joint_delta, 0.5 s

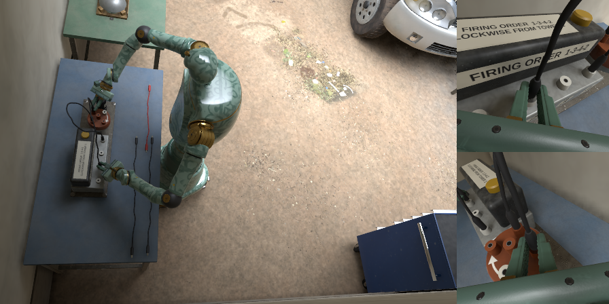R joints 83 28 -131 75 54 18 23, 558 -87 169, 43 72 -54, 86 -50 1, 14. L joints 31 55 -67 93 20 -8 40, 493 239 128, 69 -49 -53, -58 -82 -1, 14. Torso joints 470. Base. Camera 312 930 1924, -26 -40 -88, -96 5 26

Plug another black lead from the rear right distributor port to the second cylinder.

R477476489456487523509486 L501478489457492524489486 B500500500
